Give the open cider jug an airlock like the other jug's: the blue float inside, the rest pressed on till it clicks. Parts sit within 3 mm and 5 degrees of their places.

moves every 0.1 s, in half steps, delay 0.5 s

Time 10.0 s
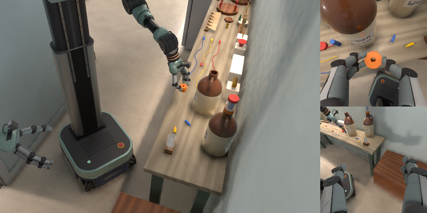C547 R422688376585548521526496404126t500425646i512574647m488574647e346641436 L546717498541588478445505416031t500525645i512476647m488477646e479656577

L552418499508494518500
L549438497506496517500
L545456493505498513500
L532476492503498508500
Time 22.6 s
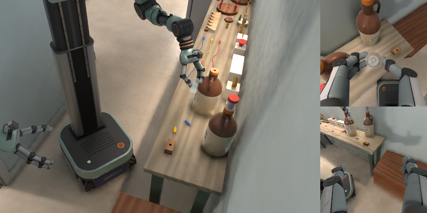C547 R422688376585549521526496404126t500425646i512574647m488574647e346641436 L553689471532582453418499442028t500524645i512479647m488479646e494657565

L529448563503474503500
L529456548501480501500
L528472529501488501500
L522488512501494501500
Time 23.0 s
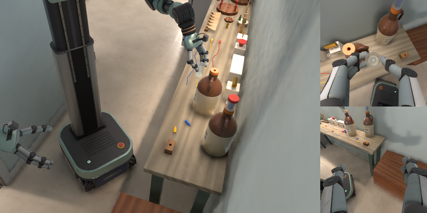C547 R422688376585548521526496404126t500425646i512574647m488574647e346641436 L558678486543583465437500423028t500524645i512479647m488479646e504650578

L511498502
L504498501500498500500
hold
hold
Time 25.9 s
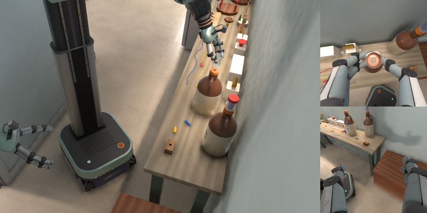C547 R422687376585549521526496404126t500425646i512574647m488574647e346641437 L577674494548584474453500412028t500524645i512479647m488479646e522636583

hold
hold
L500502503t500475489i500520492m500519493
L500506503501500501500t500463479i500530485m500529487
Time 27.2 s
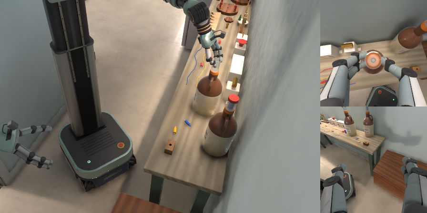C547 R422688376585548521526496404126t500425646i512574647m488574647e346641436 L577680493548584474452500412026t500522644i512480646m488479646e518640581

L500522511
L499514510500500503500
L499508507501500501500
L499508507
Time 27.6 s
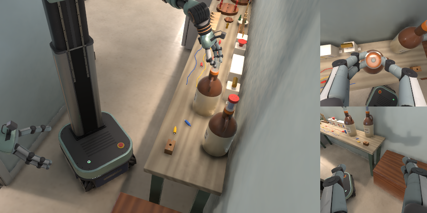C547 R422688376585548521526496404126t500425646i512574647m488574647e346641436 L577680493548584474452500412025t500522644i512480646m488480645e518640581

hold
hold
L497502506499500501500t500478491i500517494m500517494
L497496506499500499500t500501500i500501500m500501500
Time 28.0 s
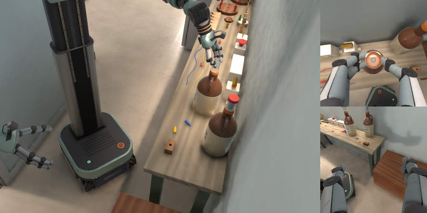C547 R422688376585548521526496404126t500425646i512574647m488574647e346641436 L577680493548584474452500412025t500523644i512480646m488480645e518640581

L499496504t500502500i500499500m500499500
L497494503t500502500i500498500m500498500
Lt500502500i500496500m500496500
L497492503t500507500i500490500m500491500
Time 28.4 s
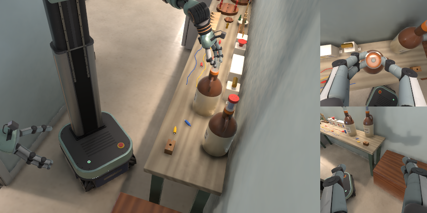C547 R422688376585549521526497404126t500425646i512574647m488574647e346641436 L577680493548584475452500412025t500523644i512480646m488480645e518641581

L495486506t500514500i500485500m500486500
L488486510500502500500t500511500i500488500
L470506524500504500500t500506500m500492500
L452532540500506500500t500501501m500496501
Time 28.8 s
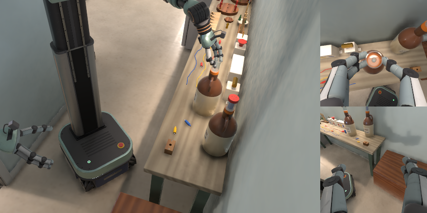C547 R423687376585549521526496404126t500425646i512574647m488574647e346641437 L577679494548584474453500412031t500526645i512478646m488478646e518640582

L447554554501510499500t500500501
L453566563498514496500
L467578568498516496500
L486580568500516497500
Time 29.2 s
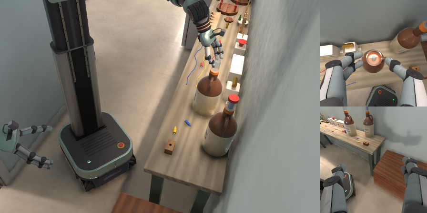C547 R422688376585549521526496404126t500425646i512574647m488574647e346641437 L575677495548584474452500412056t500538645i512464646m488465646e519637586

L506580568501516501500
L524578566506516508500
L543576559513516515500
L557574550518516522500
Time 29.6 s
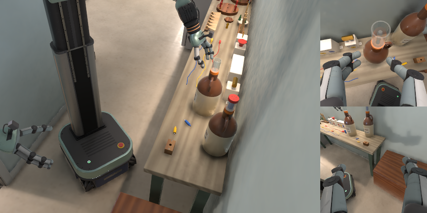C547 R422687376585549521526496404126t500425646i512574647m488574647e346641437 L566687504548583471446501416058t500538646i512463646m488462647e517629598

L561570540519514523500
L556566528519512523500
L543564515519510520500
L527556506515508516500
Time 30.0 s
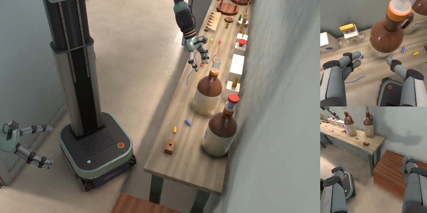C547 R422687376585549521526496404126t500425646i512574647m488574647e346641436 L566704518543584467437502423058t500538646i512463646m488462647e516621605

L514542502510506510500
L504528501506504505500
hold
L499502501
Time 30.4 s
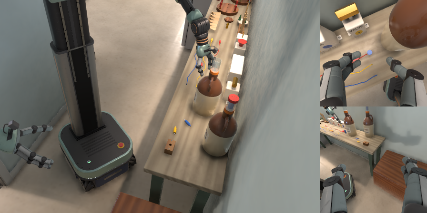C547 R423687376585549521526496404126t500425646i512574647m488574647e346641436 L580722527524594476429500430058t500538646i512463646m488462647e517634592

hold
hold
hold
L500510500t500496500i500504501m500504500
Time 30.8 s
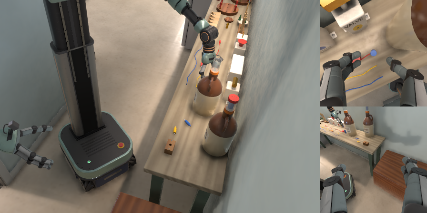C547 R423688376585549521526497404126t500425646i512574647m488574647e346641436 L582730527516597481426500433058t500538646i512463646m488462647e517640584

L503524497t500495500m500505500
L503538494t500495500i500505500m500505500
L504548493t500495500i500505500m500505500
L501548496t500495500i500505500m500505500
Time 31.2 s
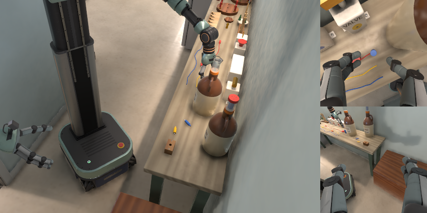C547 R422687376585549521526496404126t500425646i512574647m488574647e346641436 L582730527516597482426500433058t500538646i512463646m488462647e516640583

L499538499t500495500i500505500m500506500
L499528501t500495500i500505500m500506500
L499516501t500495500i500505500m500506500
L499506501t500495500i500505500m500506500
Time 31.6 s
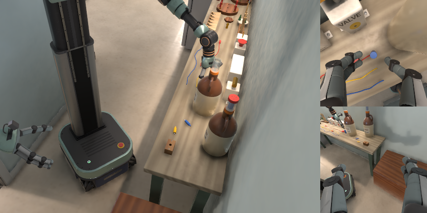C547 R422687376585549521526496404126t500425646i512574647m488574647e346641436 L583738526516597482426500433048t500533646i512468647m488467647e515645576

Lt500495500i500505500m500506500
Lt500495500i500505500m500506500
Lt500495500i500505500m500506500
Lt500495500i500505500m500506500
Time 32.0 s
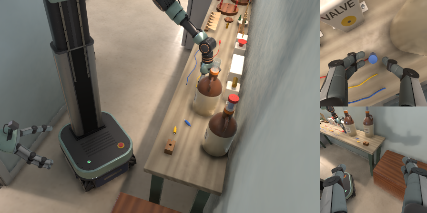C547 R422688376585549521526496404126t500425646i512574647m488574647e346641436 L583745526516597482426500433036t500527646i512474647m488474647e515647571

Lt500495500i500505500m500506500
Lt500495500i500505500m500506500
Lt500495500i500505500m500506500
Lt500499500i500501500m500502500
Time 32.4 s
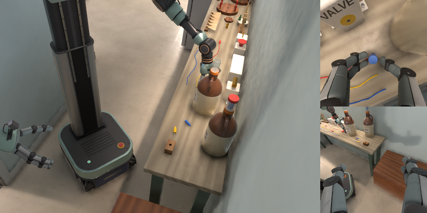C547 R422688376585549521526496404126t500425646i512574647m488574647e346641436 L583745526516597482426500433025t500522646i512479647m488480647e515647571

Lt500496498i500503498m500503498
L499496501t500492496i500505497m500505497
L497484503499498499500t500491496i500506497m500506497
L496466504497494497500i500506498
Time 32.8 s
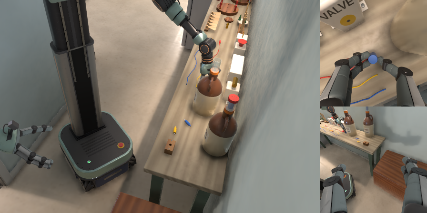C547 R422688376585549521526496404126t500425646i512574647m488574647e346641436 L583745526516597482426500433015t500517646i512484647m488486647e515647571

L488440508493488493500i500507498
L481416509490482488500
L471402508487476485500
L465394503487472485500
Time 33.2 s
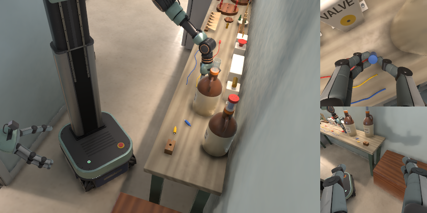C547 R422688376585549521526496404126t500425646i512574647m488574647e346641436 L583744525517597482426500433013t500516645i512484646m488487646e515647571

L463388493488468486500
L463388484490464490500
L465390476493464493500
L469392469497466497500
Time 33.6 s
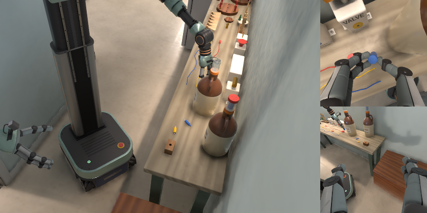C547 R422687376585549521526496404126t500425646i512574647m488574647e346641436 L580728527527594478435501424012t500515645i512484646m488487646e513638590

L473392461500472503500
L478390456503476508500
L485396451505484513500
L489398444506492517500
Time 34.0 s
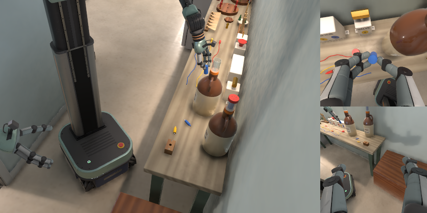C547 R422687376585549521526496404126t500425646i512574647m488574647e346641436 L573708525538590479453500412012t500515645i512484646m488487646e518624601

L495410441506498520500
L500418438505500521500
L506434440505502518500
L510444442505500515500
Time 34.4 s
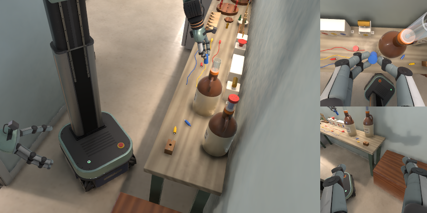C547 R422688376585549521526496404126t500425646i512574647m488574647e346641436 L568685517539591488471500404012t500515645i512484646m488487646e530610600

L514462453505500513500
L513480471503500508500
L511492488
hold
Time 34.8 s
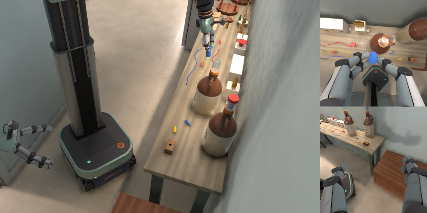C547 R422687376585549521526496404126t500425646i512574647m488574647e346641436 L567667504526596492472500404012t500515645i512484646m488487646e531624586

hold
hold
L499498501
hold
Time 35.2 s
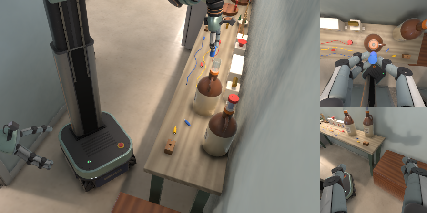C547 R422688376585549521526497404126t500425646i512574647m488574647e346641437 L570661495518598495472500404012t500515645i512484646m488487646e530637565

hold
hold
hold
hold
